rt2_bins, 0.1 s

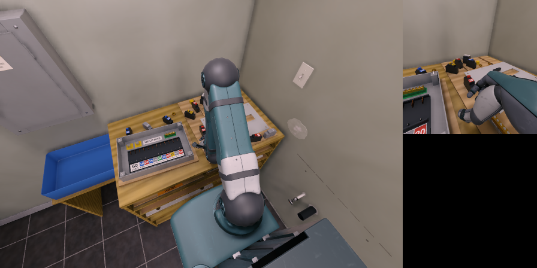R 467 -52 100, 47 38 -80, 63 -78 1, 18, tips 15 24 124, 15 70 125, 6 43 74. Base. Head -24 54. Camera 7 143 870, 54 -24 -81, -41 -91 0

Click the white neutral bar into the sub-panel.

0 118 114 120 130 126 115 206 128 128 128 128 128 128 128 128 128 128 128 128 128 128
